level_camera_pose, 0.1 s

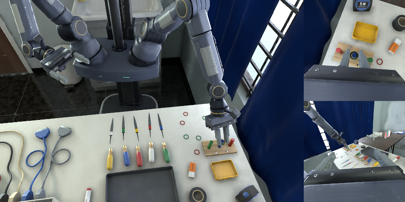R -291 536 604, 86 7 -51, -51 2 -86, 110. L 291 755 419, 20 82 -54, -94 0 -34, 23. Camera 1616, 0 77 64, 100 0 0
R427634401586507449449502414110 L573689355520582446406500466023

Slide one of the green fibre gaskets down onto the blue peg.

L573694355520582446406500466022
